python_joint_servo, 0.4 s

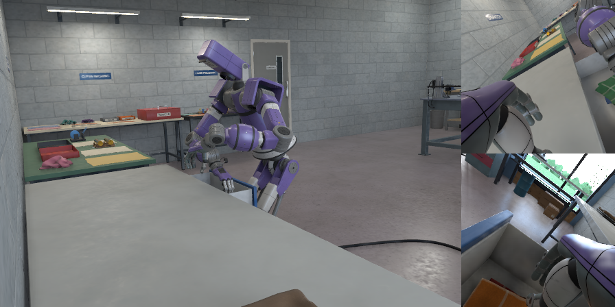R joints 66 16 -90 101 44 -42 -7, 275 163 716, -1 13 -99, -3 99 13, 20, tips 15 29 124, 21 64 126, 4 64 125, -13 65 122. L joints 45 55 -14 101 -81 71 125, 467 239 891, 8 -22 -97, -34 91 -24, 46, tips 15 -16 124, 21 -77 125, 4 -77 125, -12 -78 122. Torso joints 415. Base. Camera 1126 1773 1257, -47 -86 -18, -87 48 -5
right.servo_j([1.153, 0.277, -1.569, 1.763, 0.768, -0.735, -0.122])
right.gripper.move(0.020)
right.move_thumb(0.015, 0.029, 0.124)
right.move_index(0.021, 0.064, 0.126)
right.move_middle(0.004, 0.064, 0.125)
right.move_ring(-0.013, 0.065, 0.122)
left.servo_j([0.789, 0.965, -0.248, 1.765, -1.416, 1.232, 2.183])
left.gripper.move(0.046)
left.move_thumb(0.015, -0.016, 0.124)
left.move_index(0.021, -0.077, 0.125)
left.move_middle(0.004, -0.077, 0.125)
left.move_ring(-0.012, -0.078, 0.122)
torso.move(0.415)
base.move(0.000, 0.000, 0.000)

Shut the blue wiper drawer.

right.servo_j([1.166, 0.326, -1.546, 1.826, 0.778, -0.743, -0.110])
right.move_index(0.021, 0.064, 0.125)
right.move_ring(-0.013, 0.064, 0.121)
left.move_thumb(0.015, -0.017, 0.124)
